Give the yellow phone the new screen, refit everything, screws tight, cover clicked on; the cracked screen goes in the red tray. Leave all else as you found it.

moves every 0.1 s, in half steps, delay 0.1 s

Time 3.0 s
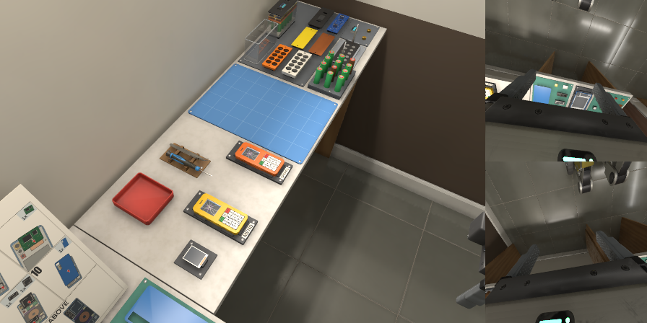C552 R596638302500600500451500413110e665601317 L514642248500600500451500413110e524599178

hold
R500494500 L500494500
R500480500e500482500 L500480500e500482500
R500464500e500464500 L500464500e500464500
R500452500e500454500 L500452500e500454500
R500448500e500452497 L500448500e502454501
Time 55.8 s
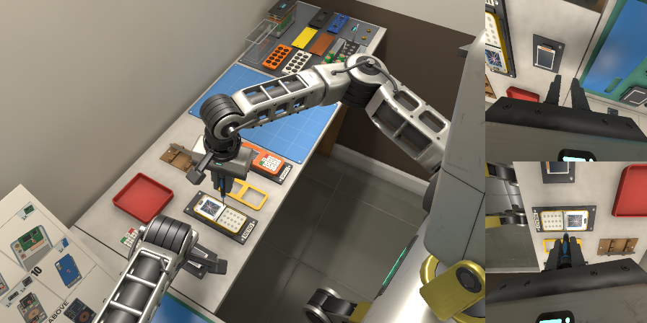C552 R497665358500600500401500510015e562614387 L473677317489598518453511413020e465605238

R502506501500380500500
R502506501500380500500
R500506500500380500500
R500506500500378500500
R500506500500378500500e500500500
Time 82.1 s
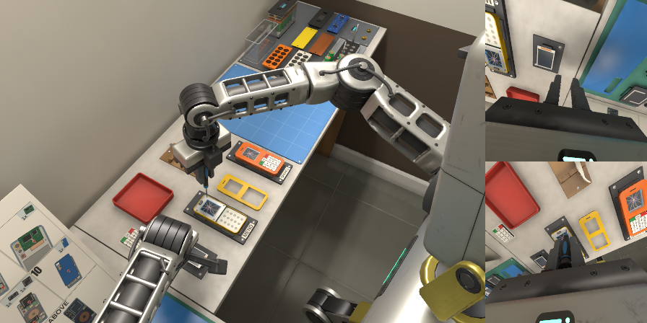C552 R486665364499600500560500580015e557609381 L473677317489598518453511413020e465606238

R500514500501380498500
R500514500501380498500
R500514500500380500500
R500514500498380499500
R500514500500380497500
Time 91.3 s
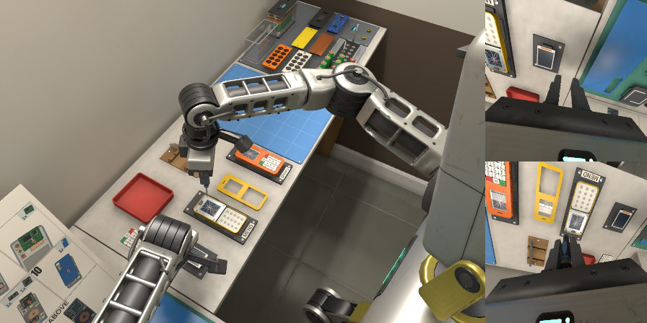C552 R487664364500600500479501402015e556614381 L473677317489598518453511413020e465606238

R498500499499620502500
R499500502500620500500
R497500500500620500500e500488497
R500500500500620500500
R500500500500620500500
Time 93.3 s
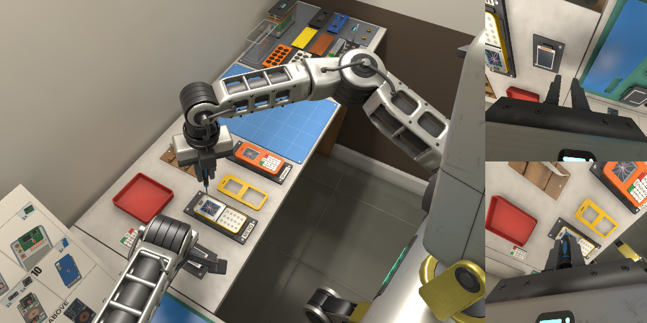C552 R487664364500600500600500508015e557605380 L472677317489598518453511413020e465606238

R500500500500620500500
R500500500500622500500
R501500498500612500500
R501500498500570500500
R500500500500526500500
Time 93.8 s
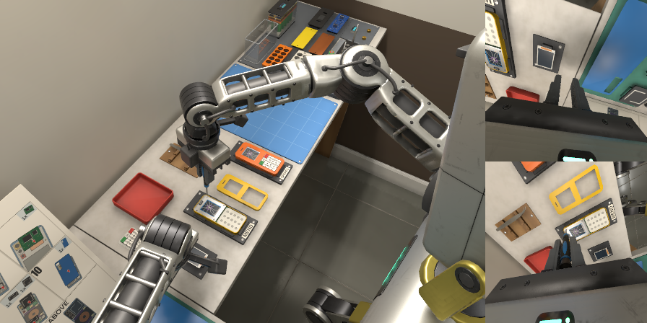C552 R487664364500600501555500416015e557602378 L472677317489598518453511413020e465606238

hold
hold
R498502499
R498506499
R498508499
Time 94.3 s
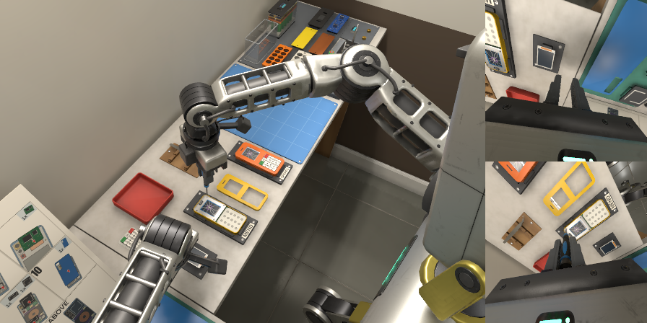C552 R487665364500600501553500415015e557603378 L472677317489598518453511413020e465606238

R500508500500492500500
R500504500500452500500
R502504501498408499500
R502504501498384499500
R500504500500378500500e499510504
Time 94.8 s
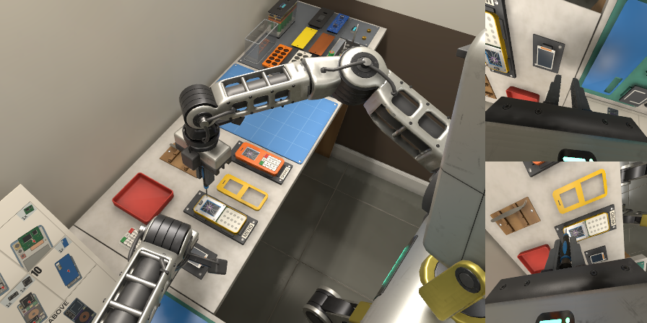C552 R487665364500600500590500456015e557605379 L472677317489598518453511413020e465606238

R500504500500378500500
R500504500500378500500
R499504502500378500500
R499504502500378500500
R499504502500378500500
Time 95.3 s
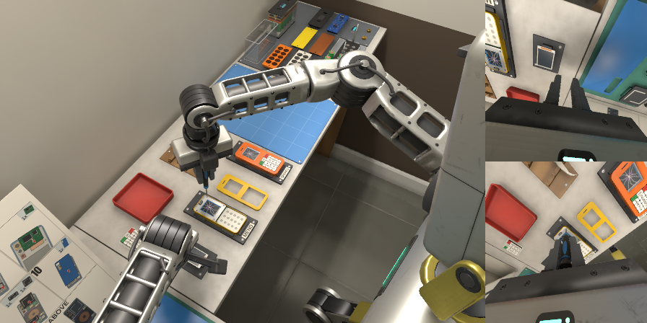C552 R487665364500600500579500561015e557608380 L473677317489598518453511413020e465606238

R499504502500378500500
R499504502500380500500
R499504502500380500500
R499504502500378500500
R499504502500378500500
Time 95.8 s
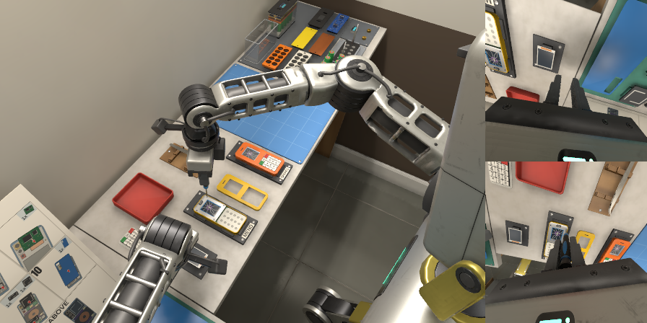C552 R486665364500600500482500598015e556611381 L473677317489598518453511413020e465606238

R500504500500378500500
R500504500499378502500
R500504500499378502500
R500504500500378500500
R500504500500378500500
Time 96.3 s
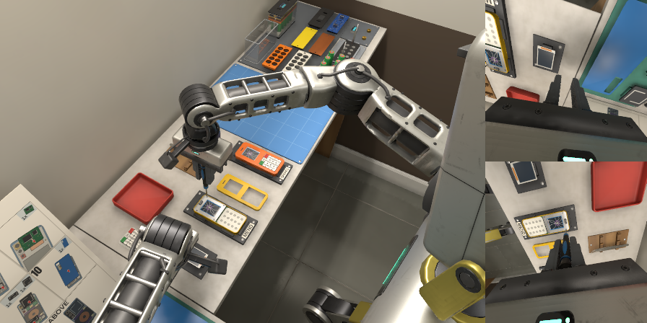C552 R487665364500600500401500517015e556613381 L473677317489598518453511413020e465606238

R500504500500378500500e502502501
R500504500500378500500
R500504500500378500500
R500504500500378500500
R500504500500380500500
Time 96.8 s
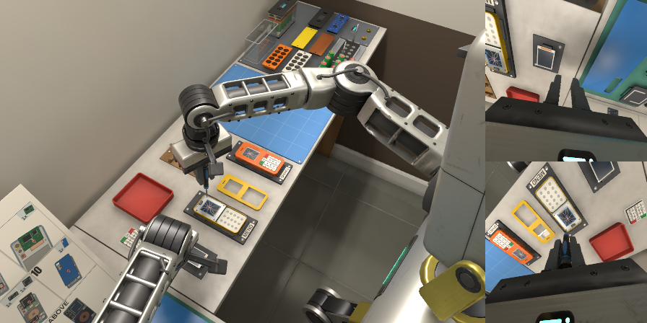C552 R487665364500600500432500426015e556614381 L473677317489598518453511413020e465606238

R500504500500380500500
R500504500498386499500
R500504500498426499500
R500504500
R500504500500494500500
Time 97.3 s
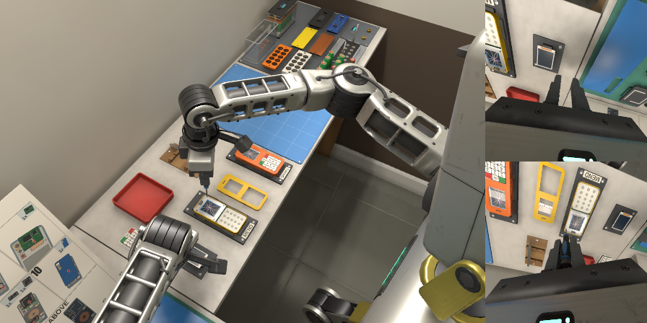C552 R487665364501600500501500400015e556615381 L473677317489598518453511413020e465606238

hold
hold
R500498500
R500494500499508502500
R500494500499548502500
R500496500500594500500
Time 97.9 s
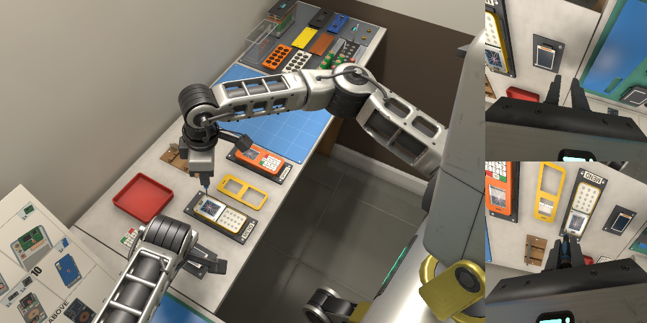C552 R487665364500600500496500400015e557615382 L472677317490598518453511413020e465606238

R500498500500616500500
R500500500500620500500
R499500502500620500500
R497500500500620500500e498488496
R498500499500620500500
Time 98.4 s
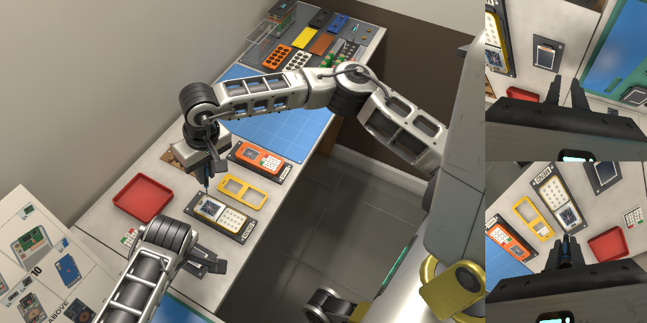C552 R487664364500600500411500455015e556613381 L472677317489598518453511413020e465606238

R500500500500620500500
R500500503500620500500
R500498503500620500500
R500498500500620500500
R500500500500620500500
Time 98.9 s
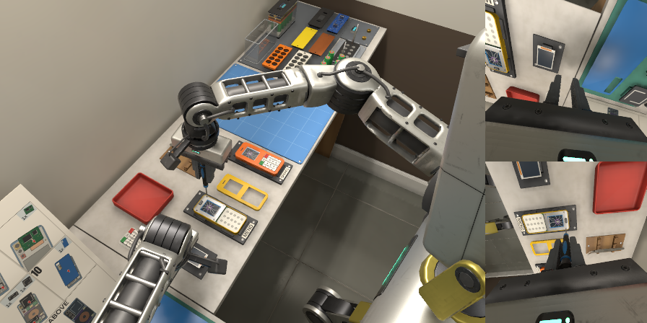C552 R486664364500600500426500568015e557611381 L472677317489598518453511413020e465606238

R500502500500620500500
R502500501500620500500
R502500501500620500500e504484498
R500500500502620501500
R500500500500620500500
